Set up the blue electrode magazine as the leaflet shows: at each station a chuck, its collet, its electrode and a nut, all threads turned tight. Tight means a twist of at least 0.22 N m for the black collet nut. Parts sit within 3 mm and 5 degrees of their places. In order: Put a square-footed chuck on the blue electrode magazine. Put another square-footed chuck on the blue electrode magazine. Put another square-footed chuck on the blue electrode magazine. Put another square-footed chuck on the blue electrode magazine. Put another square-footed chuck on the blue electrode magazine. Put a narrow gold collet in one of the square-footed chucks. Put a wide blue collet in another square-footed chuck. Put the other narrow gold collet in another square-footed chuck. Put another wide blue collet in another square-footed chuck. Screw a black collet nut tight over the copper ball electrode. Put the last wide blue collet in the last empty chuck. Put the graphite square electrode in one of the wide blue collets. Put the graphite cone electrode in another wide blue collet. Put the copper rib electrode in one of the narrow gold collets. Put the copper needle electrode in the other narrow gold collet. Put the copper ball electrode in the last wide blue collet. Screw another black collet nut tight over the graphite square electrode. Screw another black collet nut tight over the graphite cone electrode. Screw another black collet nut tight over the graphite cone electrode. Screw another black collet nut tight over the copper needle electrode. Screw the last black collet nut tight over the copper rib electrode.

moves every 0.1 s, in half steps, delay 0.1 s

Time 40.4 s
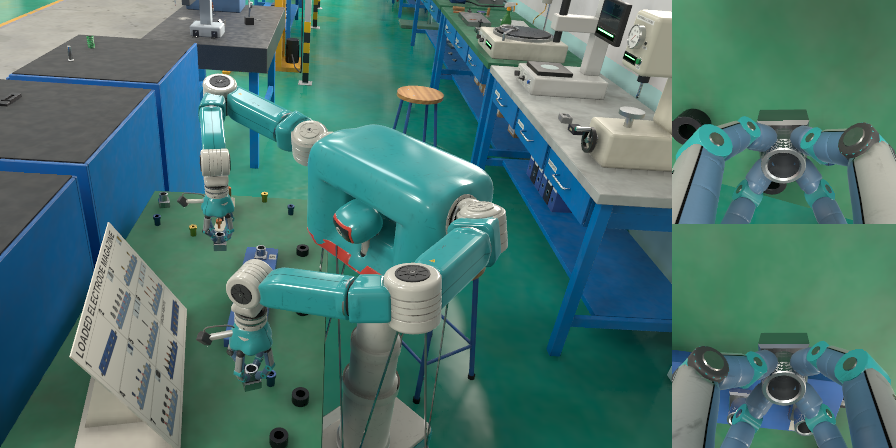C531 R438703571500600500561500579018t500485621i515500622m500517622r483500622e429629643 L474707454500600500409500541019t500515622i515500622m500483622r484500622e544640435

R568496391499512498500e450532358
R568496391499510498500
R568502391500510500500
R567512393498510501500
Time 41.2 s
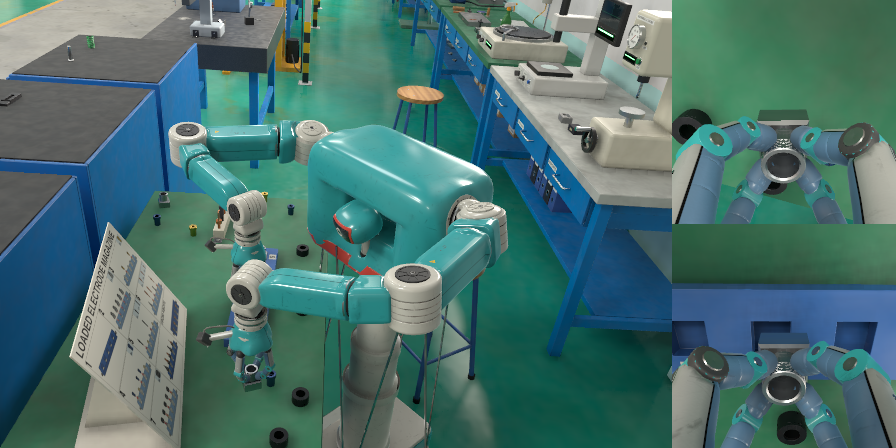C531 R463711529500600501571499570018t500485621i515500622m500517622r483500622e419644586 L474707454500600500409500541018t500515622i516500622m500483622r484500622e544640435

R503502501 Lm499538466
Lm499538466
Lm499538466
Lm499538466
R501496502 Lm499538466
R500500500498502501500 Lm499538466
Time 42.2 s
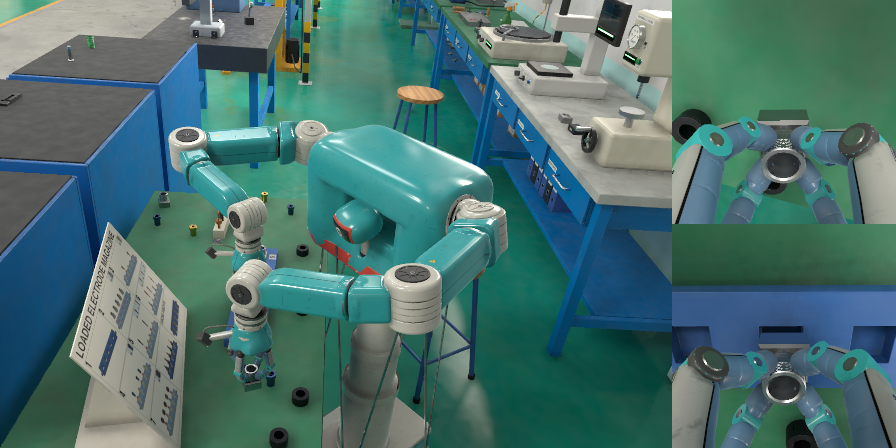C531 R462714528500600499572501569018t500485621i515500622m500517622r483500622e419647584 L474707454500600500409500541018t500515622i516500622m500483622r484500622e544640435

R501506497 Lm499538466
R502506499 Lm499538466
R503506501 Lm499538466
R501506502 Lm499538466
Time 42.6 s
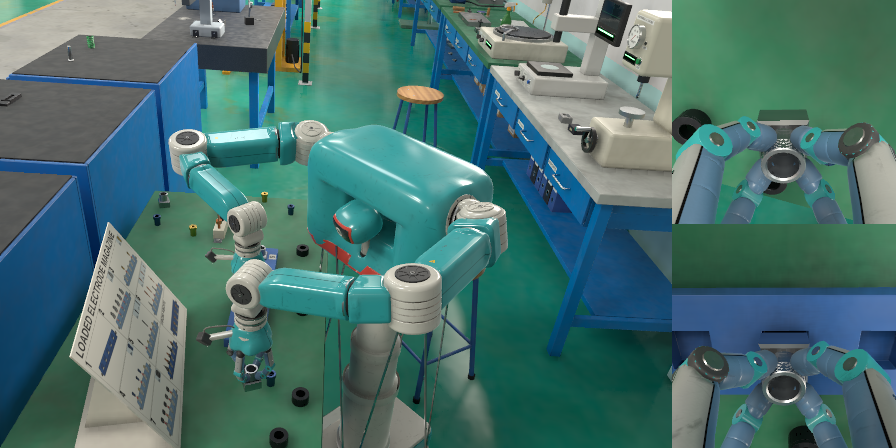C531 R462716527500600499572500570018t500485621i515500622m500517622r483500622e419649584 L474707454500600500409500541018t500515622i516500622m500483622r484500622e544640435

R501504502 Lm499538466
R501504502 Lm499538466
R503506501 Lm499538466
R503506501 Lm499538466
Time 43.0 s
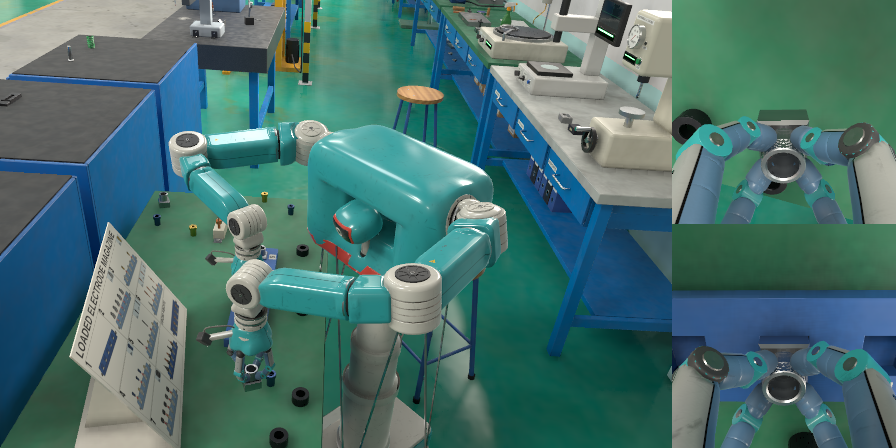C531 R462718527500600499572500570018t500485621i515500622m500517622r483500622e419650584 L475707454500600500409500541018t500515622i516500622m500483622r484500622e544640435

R501506502 Lm499538466
Lm499538466
Lm499538466
Lm499538466
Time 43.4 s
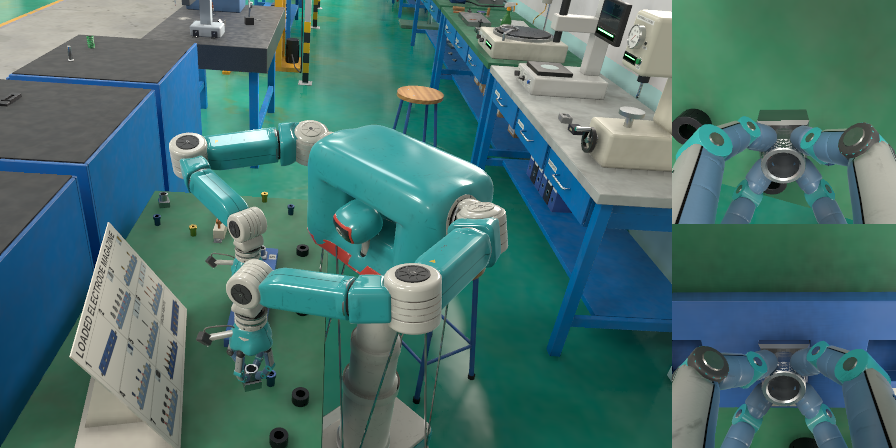C531 R462719527500600499572501570018t500485621i515500622m500517622r483500621e419651584 L475707454500600500409500541018t500515622i516500622m500483622r484500622e544640435

Lm499538466
R501500502t500521487i470499478m500469477r531499478 Lm499538466
R501500502500502500500t500508496i488500494m500488494r512500494 Lm499538466
Rt500499500i501500500m500501500r499500500 Lm499538466r538500465
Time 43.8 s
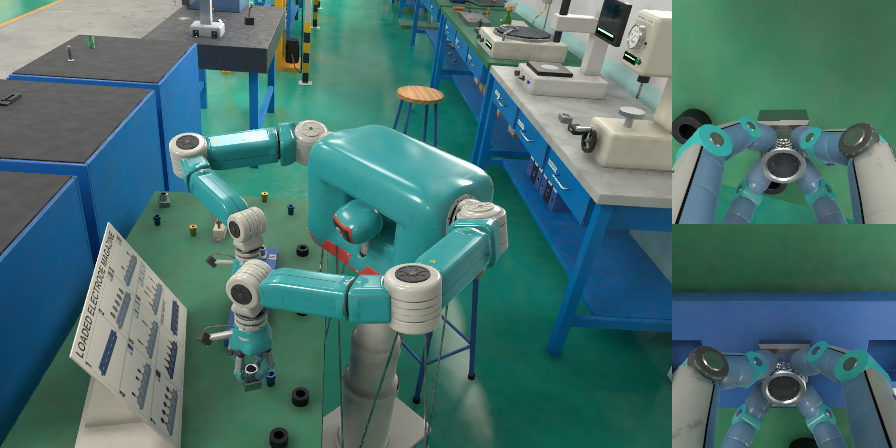C531 R462719527500600499572501569018t500485621i515500622m500517622r483500622e419651584 L475707454500600500409500541018t500515622i516500622m500483622r484500622e544640435

Rt500498500i502500500m500502500r498500500 Lm499538466
R501496502t500497500i503500500m500502500r497500500 Lm499538466
R501472502t500496500i503500500m500503500r497500500 Lm499538466
R498448507500502500500t500491500i509500500m500508500r492500500e497464508 Lm499539466
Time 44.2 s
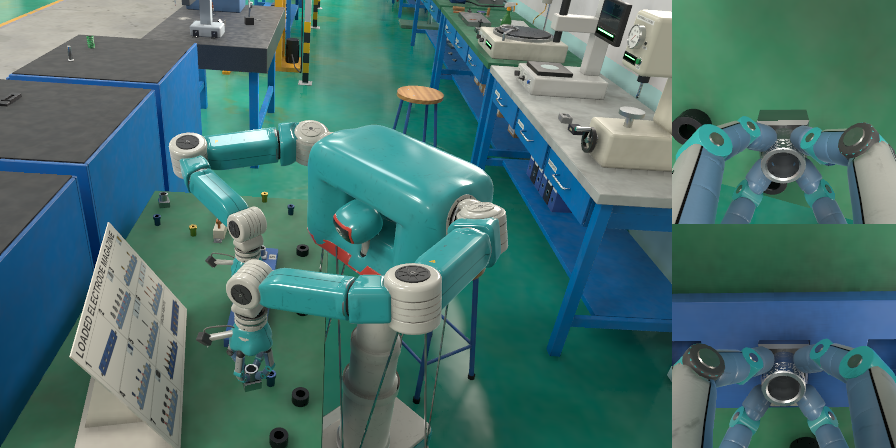C531 R462719527500600500572500569025t500482622i518500622m500520622r480500622e419651584 L475707454500600500409500541018t500515622i516500622m500483622r484500622e544640435

R479444536500508500500t500492501i509500501m500507501r493500501e489458545 Lm499539466
R457456568500516500500e484460587 Lm499539466
R440474591500524500500m500503501 Lm499539466
R433486600500526500500 Lm499539466
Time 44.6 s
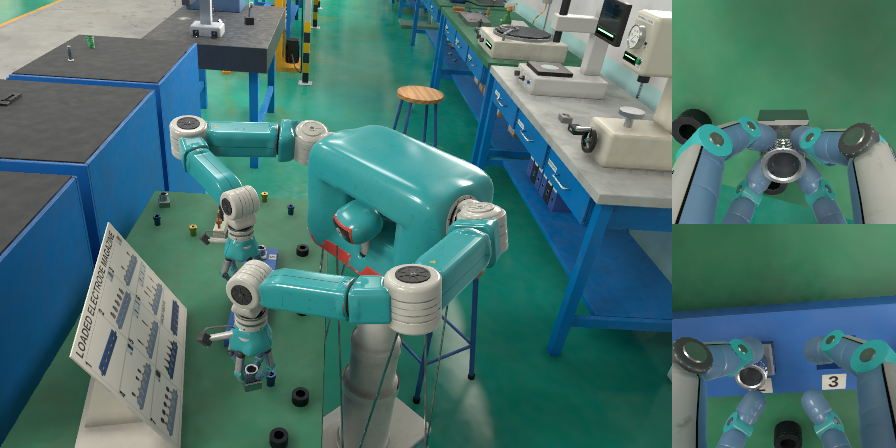C531 R456709537500600499578501562039t500474623i526500623m500526623r473500623e417643594 L475707454500600500409500541018t500515622i516500622m500483622r484500622e544640435

R433494605502528499500t500499500 Lm499539466
R432496607502528499500 Lm499539466
R431496605500528500500 Lm499539466
R430494604500528500500e552458619 Lm499539466
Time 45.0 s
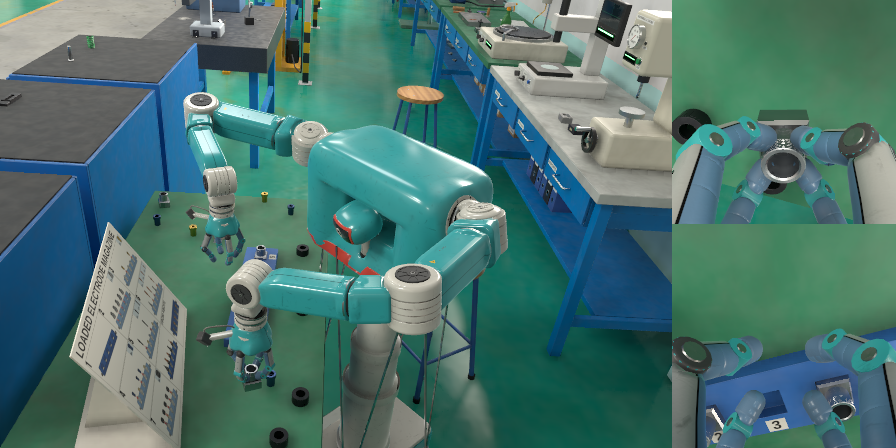C531 R441708560500600500589500545041t500473623i527500623m500527623r473500623e420637624 L474707454500600500409500541018t500515622i516500622m500483622r484500622e544640435

R430494604501528502500e559458604 Lm499539466
R430494604501528502500e563462594 Lm499539466
R431496605500528500500e567464580 Lm499539466
R431496605500528500500 Lm499539466
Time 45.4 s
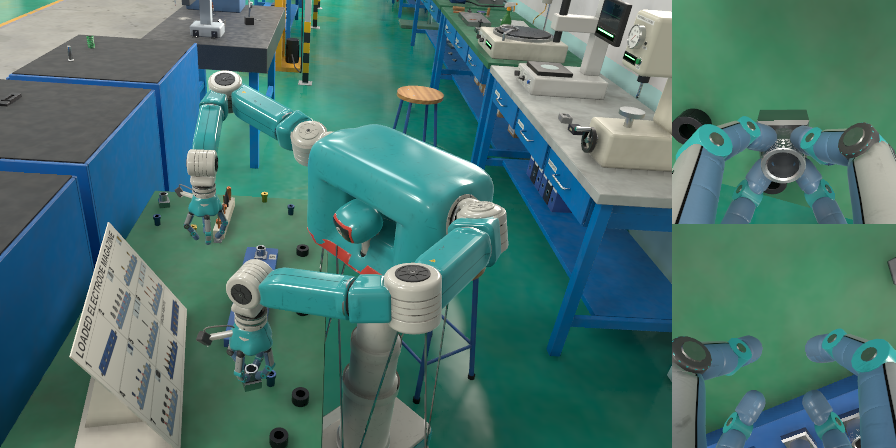C531 R426707583500600500597500525041t500473623i527500623m500527623r473500623e432629648 L475707454500600500409500541018t500515622i516500622m500483622r484500622e544640435

R431496605500528500500 Lm499539466
R431496605502528499500 Lm499539466
R428496604501526502500 Lm499539466
R428494604501526502500 Lm499539466
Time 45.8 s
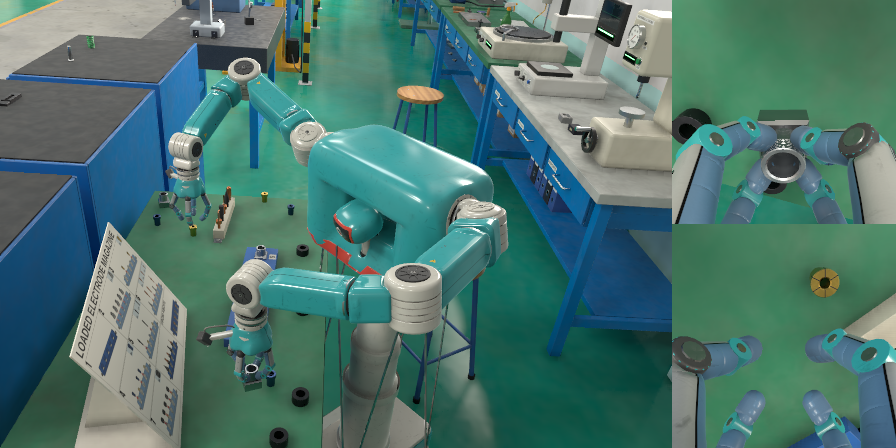C531 R410706606500600500600500504041t500473623i527500623m500527623r473500623e445622659 L475707454500600500409500541018t500515622i516500622m500483622r484500622e544640435

R431494605500528500500 Lm499539466
R431496605500528500500 Lm499539466
R431496605501528502500 Lm499539466
R429496606501528502500 Lm499539466
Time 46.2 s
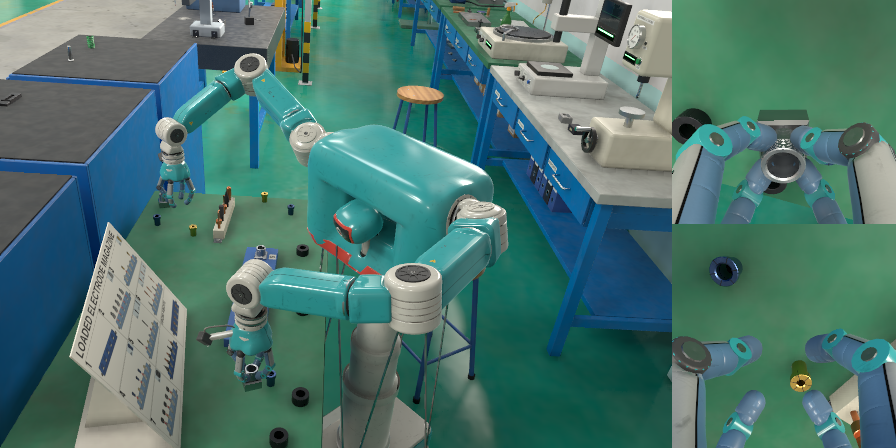C531 R395706629500600499599500484041t500473623i527500623m500527623r473500623e450620662 L475707454500600500409500541018t500515622i516500622m500483622r484500622e544640435

R428496604500528500500 Lm499539466
R431500601502528499500 Lm499539466
R443512586503524501500 Lm499539466r538500466
R457524568501518502500 Lm499539466
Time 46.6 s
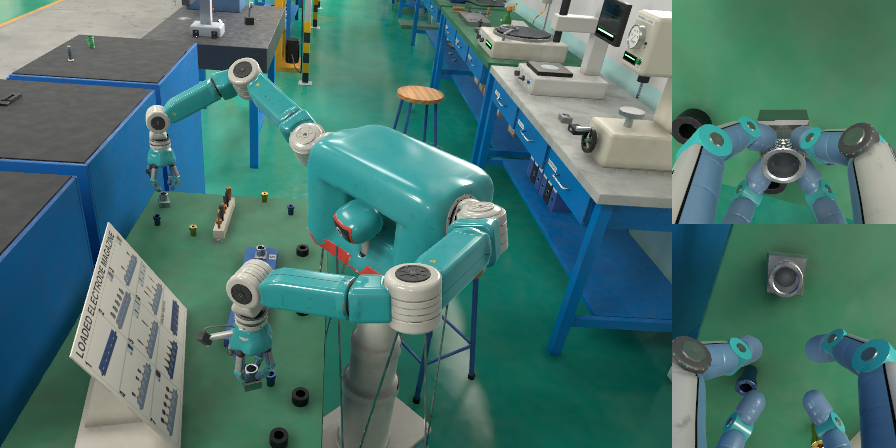C531 R380706651500600500593500464041t500472623i527500623m500527623r473500623e447622660 L475707454500600500409500541018t500515622i516500622m500483622r484500622e544640435

R476522539 Lm499539466
R492512514 Lm499539465
R501504502 Lm499539465
Lm499539466
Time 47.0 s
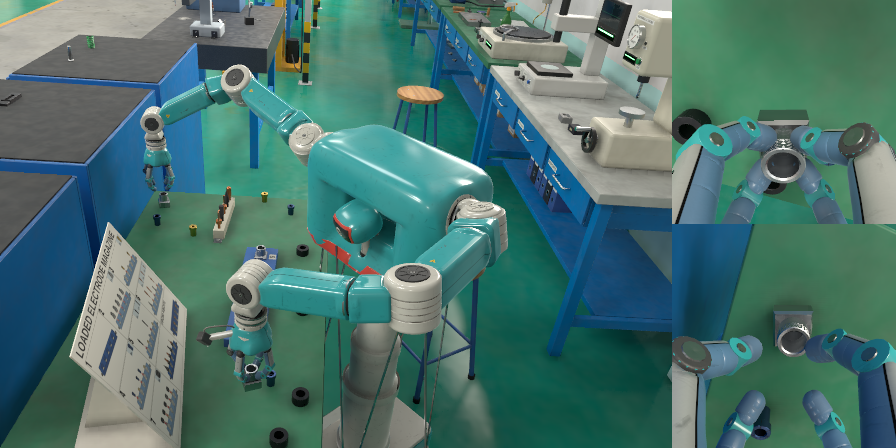C531 R376710657500600500591500458041t500472623i527500623m500527623r473500623e442627658 L475707454500600500409500541018t500515622i516500622m500483622r484500622e544640435

Lm499539466
Lm499539465
R503500501 Lm499539465
R506516511 Lm499539465
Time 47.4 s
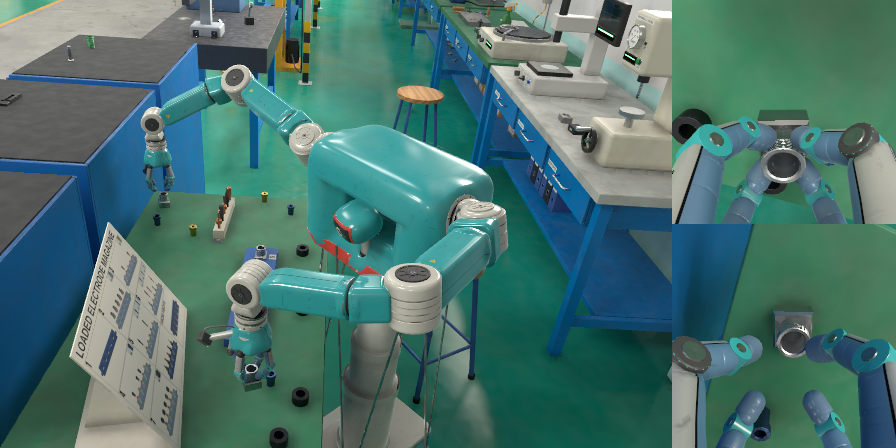C531 R376710657500600500591500459041t500472623i527500623m500527623r473500623e442627658 L475707454500600500409500541018t500515622i516500622m500483622r484500622e544640435

R507534519 Lm499539465
R506540515 Lm499539465
R504536505 Lm499539465
R502524499500502500500 Lm499539465
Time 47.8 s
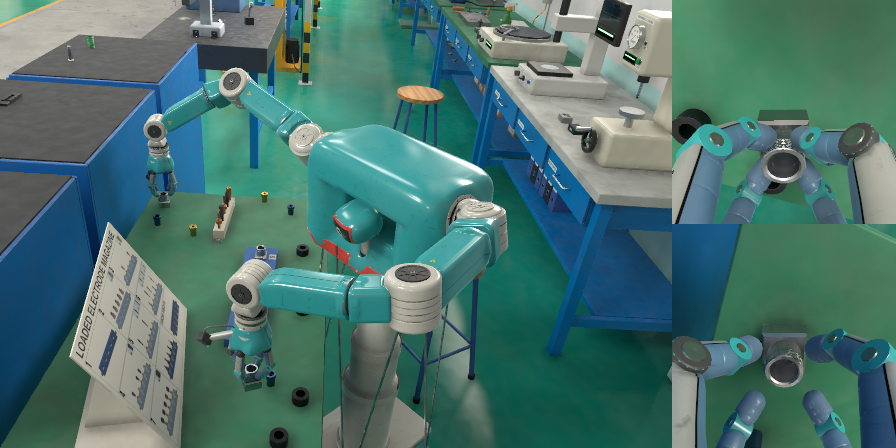C531 R377718660500600500591500459041t500472623i527500623m500527623r473500623e441629658 L475707454500600500409500541018t500515622i516500622m500483622r484500622e544640435

R501512502 Lm499539465
R501504502500500500500 Lm499539465
Lm499539465
Lm499539465
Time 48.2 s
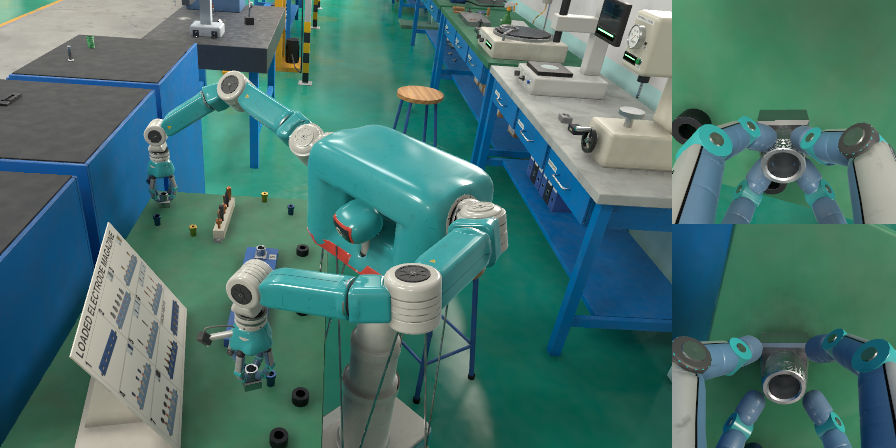C531 R377721660500600500591500458041t500472623i527500623m500527623r473500623e439631657 L475707454500600500409500541018t500515622i516500622m500483622r484500622e544640435

Lm499539465
Rt500503500i496500500m500496500r504500500 Lm499539465
Rt500511500i488500500m500488500r512500500 Lm499539465
R501496502500498500500m500488500 Lm499539465
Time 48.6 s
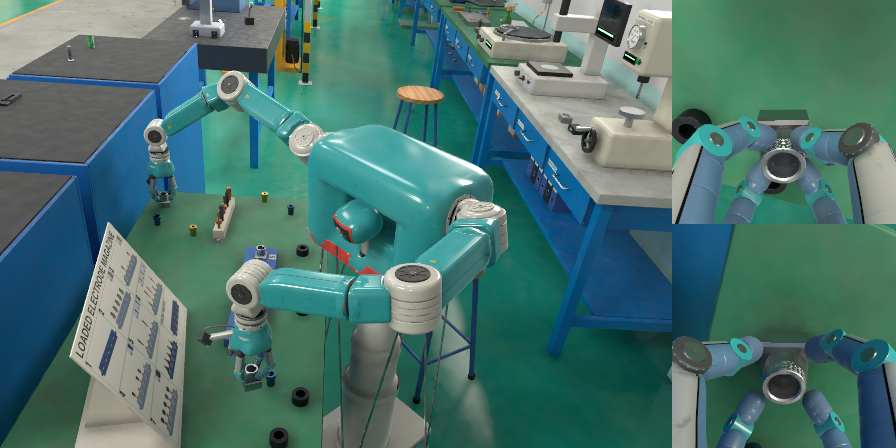C531 R377721660500600500591500458039t500474623i526500623m500526623r474500623e439631657 L475707454500600500409500541018t500515622i516500622m500483622r484500622e544640435

Rt500511500i490500500m500492500r511500500 Lm499539465
Rt500507497i488500494m500487494r512500494 Lm499539465
R502498499t500515491i476500485m500474484r525500484 Lm499539465
R502496499t500519486i470500478m500469477r530500477 Lm499539465
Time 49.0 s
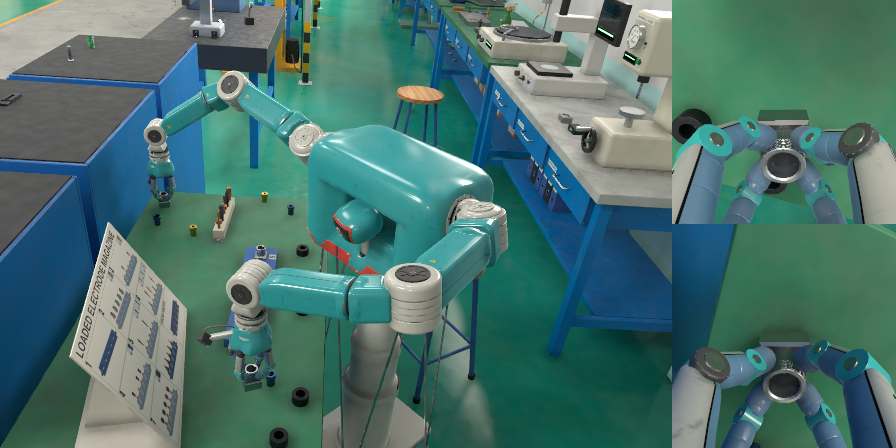C531 R377720660500600500591500459021t500483623i517500623m500518623r483500623e439631657 L475707454500600500409500541018t500515622i516500622m500483622r484500622e544640435

R503486501t500519488i472500481m500471480r529500480 Lm499539465
R504468499t500521486i469500476m500468476r532500476 Lm499539465
R512440481500494500500t500522485i467500473m500466473r534500474 Lm499539465
R522418455500486500500t500524483i464500470m500464470r536500471 Lm499539465
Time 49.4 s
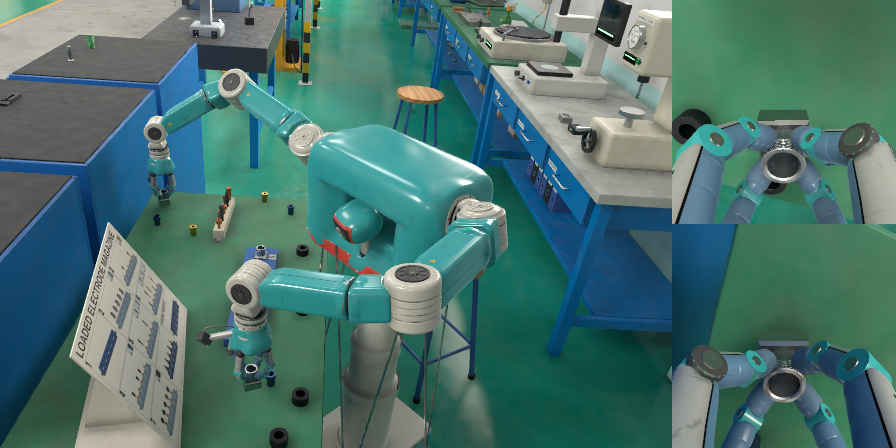C531 R377717659500600500591500459019t500484621i516500622m500516622r484500622e440629657 L474707454500600500409500541018t500515622i516500622m500483622r484500622e544640435

R535426429500478500500t500527480i462500466m500461466r538500466 Lm499539465
R547450409500470500500 Lm499539465
R553474397498466501500 Lm499539465
R555490391498464501500 Lm499539465
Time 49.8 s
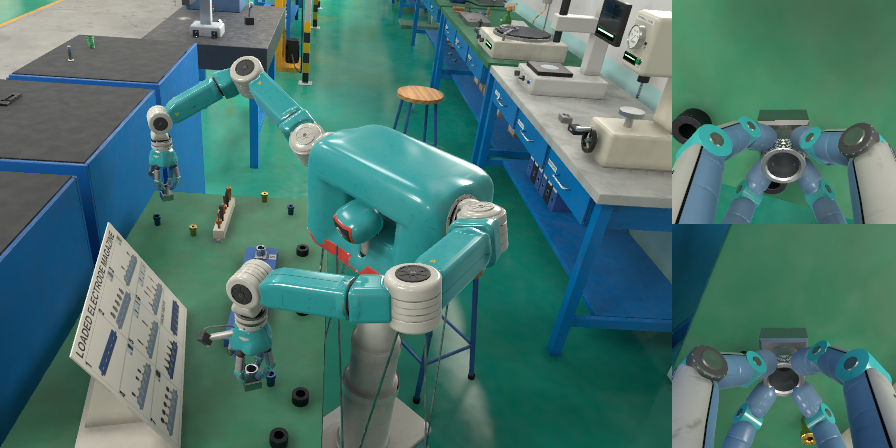C531 R385704642500600500597500477018t500485621i515500622m500516622r484500622e448621661 L475707454500600500409500541018t500515622i516500622m500483622r484500622e544640435

R556496389500462500500 Lm499539465
R555498387499462498500 Lm499539465
R556498389499464498500 Lm499539465
R557496391500464500500 Lm499539465
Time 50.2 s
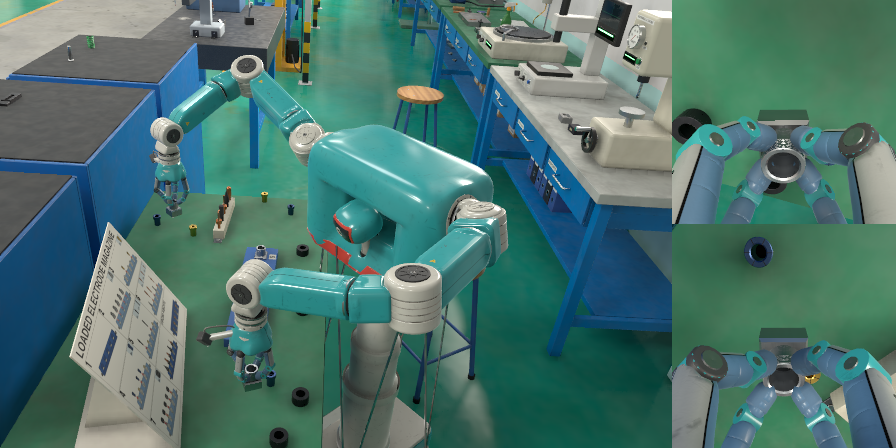C531 R397704618500600500600500505018t500485621i515500622m500516622r484500622e448620660 L475707454500600500409500541018t500515622i516500622m500483622r484500622e544640435

R556496389498464501500 Lm499539465
R556496389497464499500 Lm499539465
R557498391499464498500 Lm499539465
R557498391500464500500e444532442 Lm499539465
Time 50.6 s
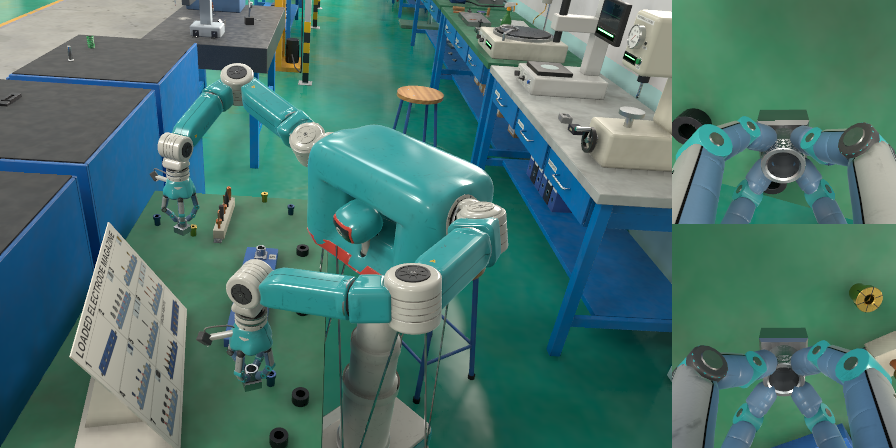C531 R408704593500600500595500531018t500485621i515500622m500516622r484500622e440625655 L475707454500600500409500541018t500515622i516500622m500483622r484500622e544640435

R554496390498464501500e443536434 Lm499539465
R554494390498462501500e443540423 Lm499539465
R557498391499462498500e445538412 Lm499539465
R557498391500464500500 Lm499539465
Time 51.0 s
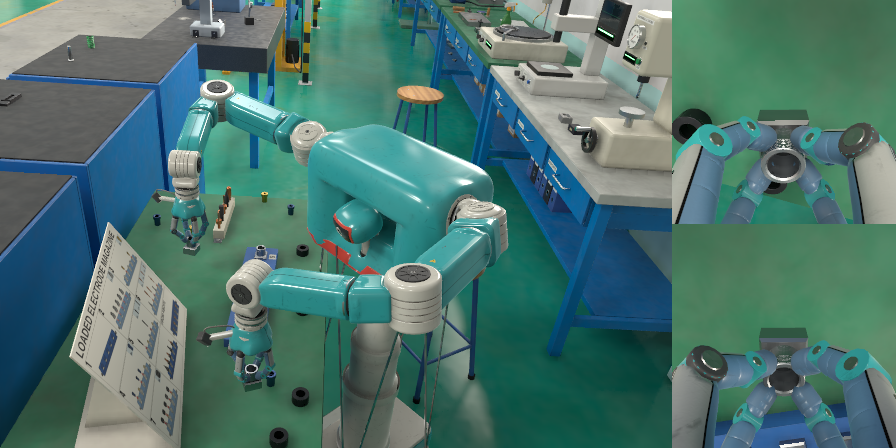C531 R420705569500600500583500556018t500485621i515500622m500516622r484500622e428633641 L475707454500600500409500541018t500515622i516500622m500483622r484500622e544640435

R555498391500464500500 Lm499539465
R556496389498464501500 Lm499539465
R554496390498464501500 Lm499539465
R557496391498464501500 Lm499539465
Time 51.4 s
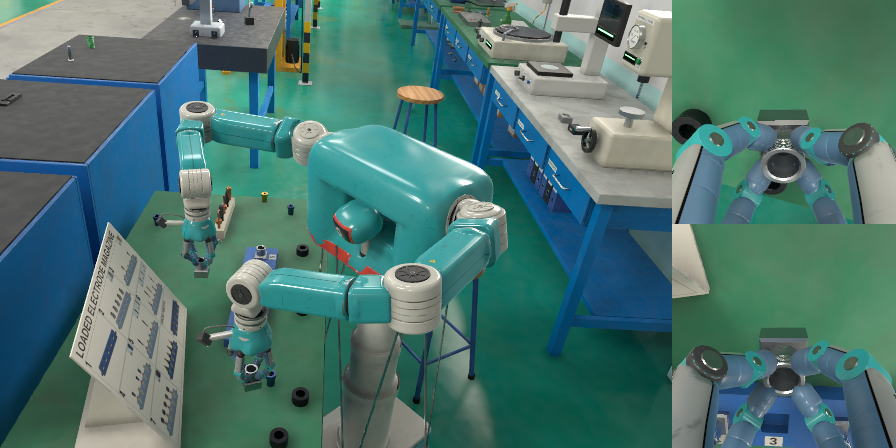C531 R431705544500600500564500577018t500485621i515500622m500516622r484500622e418641618 L474707454500600500409500541018t500515622i516500622m500483622r484500622e544640435

R555496391500464500500e500514376 Lm499539465
R553496397500464500500 Lm499539465
R545498415498470501500 Lm499539465
R534498438497480499500 Lm499539465
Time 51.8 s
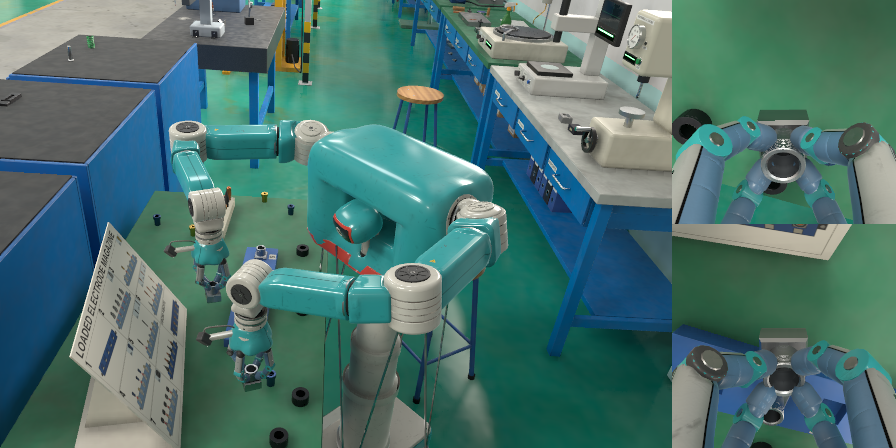C531 R442705521500600500542500591018t500485621i515500622m500516622r484500622e418645591 L475707454500600500409500541018t500515622i516500622m500483622r484500622e544640435

R518496468497490499500 Lm499539465
R507494491498496501500 Li464501470m499539465
Li464501470m499539465
R503496503500500500500 Li464501470m499539465
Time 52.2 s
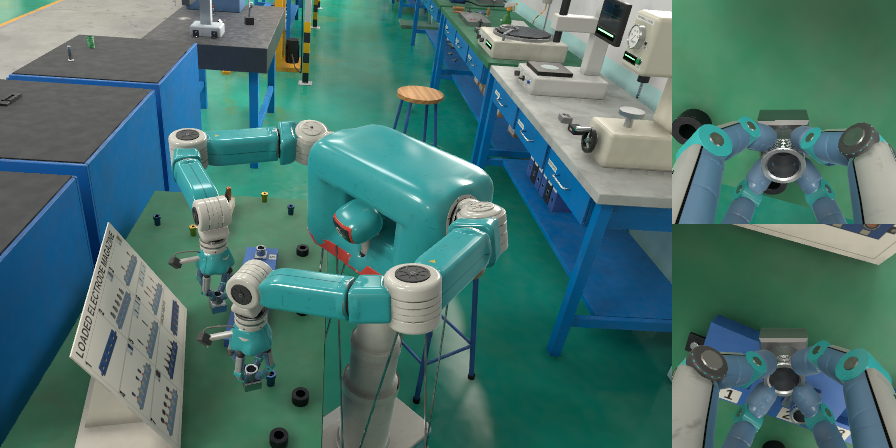C531 R445705514500600499535501594018t500485621i515500622m500516622r484500622e420646582 L475707454500600500409500541018t500515622i516500622m500483622r484500622e544640435

Li464501470m499539465 B500500499
R501496502 Li464501470m499539465 B496500492
Li464501470m499539465 B489500477
Li464501470m499539465 B482500461
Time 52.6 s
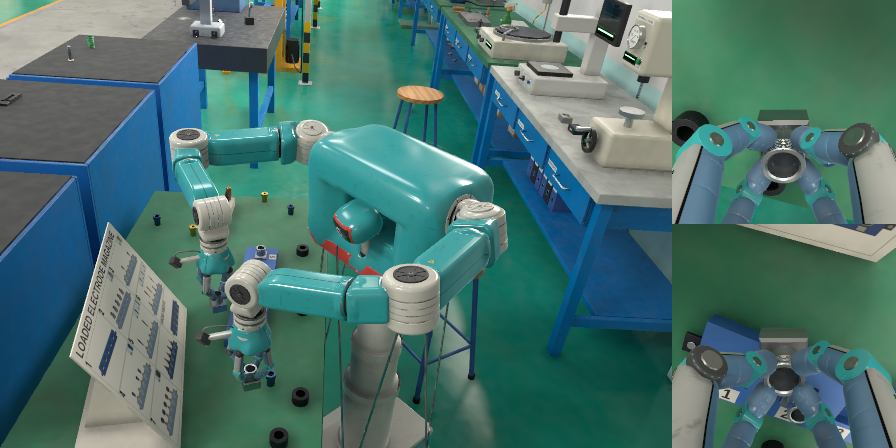C531 R445706516501600500537500593018t500485621i515500622m500516622r484500622e420646583 L474707455500600500409500542018t500515622i516500622m500483622r484500622e544640436

R505492507 L503492507i464501470m499539465 B476499448
Li464501470m499539465 B471498436
R501496502 Li464501470m499539465 B469498424
R501496504 L501496502i464501470m499539465 B468496416
